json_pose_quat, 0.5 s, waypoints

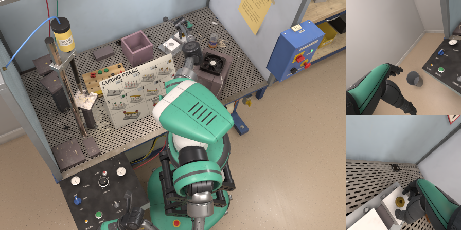R -117 -896 63, -1 0 -100, -52 -86 0, 29, tips 15 16 124, 15 77 125, 6 43 73, -10 40 63, -21 39 58. L 410 314 254, 0 0 -100, -100 0 0, 96, tips 15 12 123, 21 -106 124, 4 -106 125, -13 -107 122, -28 -104 102. Base. Camera 279 691 1758, -12 -50 -86, -98 17 4
{"right": {"position": [-0.117, -0.896, 0.063], "rotation": [0.001, -0.963, 0.269, 0.006], "gripper": 0.029, "thumb": [0.015, 0.016, 0.124], "index": [0.015, 0.077, 0.125], "middle": [0.006, 0.043, 0.073], "ring": [-0.010, 0.040, 0.063], "little": [-0.021, 0.039, 0.058]}, "left": {"position": [0.410, 0.314, 0.254], "rotation": [0.000, 0.707, -0.707, 0.000], "gripper": 0.096, "thumb": [0.015, 0.012, 0.123], "index": [0.021, -0.106, 0.124], "middle": [0.004, -0.106, 0.125], "ring": [-0.013, -0.107, 0.122], "little": [-0.028, -0.104, 0.102]}, "base": [0.000, 0.000, 0.000]}

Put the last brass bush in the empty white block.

{"right": {"position": [-0.094, -0.857, 0.118], "gripper": 0.025, "thumb": [0.015, 0.019, 0.124], "index": [0.015, 0.075, 0.125], "middle": [0.006, 0.044, 0.074], "ring": [-0.010, 0.040, 0.065], "little": [-0.021, 0.039, 0.059]}, "left": {"position": [0.409, 0.314, 0.254]}}
